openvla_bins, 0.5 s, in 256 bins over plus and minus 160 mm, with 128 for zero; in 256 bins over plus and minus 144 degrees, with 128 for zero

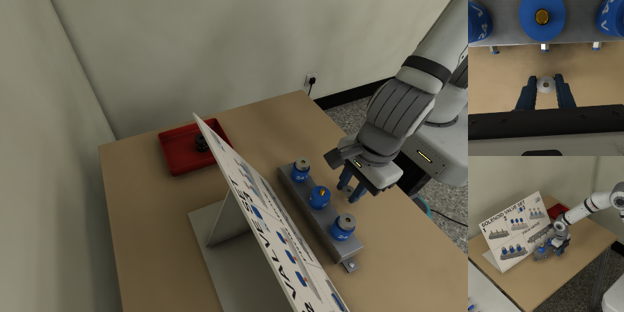R 242 74 568, 0 64 76, -45 -69 58, 26. Base. Camera 514, 1 -65 -76

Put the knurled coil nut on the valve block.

105 97 74 128 128 128 1 128 128 128
